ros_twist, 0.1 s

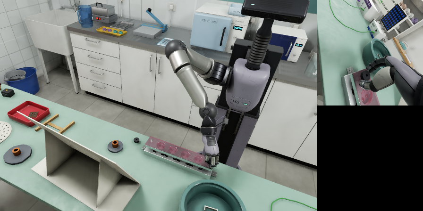R 469 -50 77, 0 0 -100, 85 52 0, 33, tips 13 17 104, 19 62 105, 5 62 105, -8 34 55. Base. Camera 1069 -37 765, -73 -31 -61, -42 91 5

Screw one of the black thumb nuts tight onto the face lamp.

twist: {linear: {x: 0.000, y: 0.000, z: 0.000}, angular: {x: 0.00, y: 0.00, z: -0.12}}
gripper: {position: 0.030}
thumb: {thumb_x: 0.008, thumb_y: 0.034, thumb_z: 0.000}
index: {index_x: 0.005, index_y: -0.025, index_z: 0.000}
middle: {middle_x: 0.000, middle_y: -0.030, middle_z: 0.000}
ring: {ring_x: 0.000, ring_y: 0.000, ring_z: 0.000}
cmd_vel: {linear: {x: 0.000, y: 0.000}, angular: {z: 0.00}}
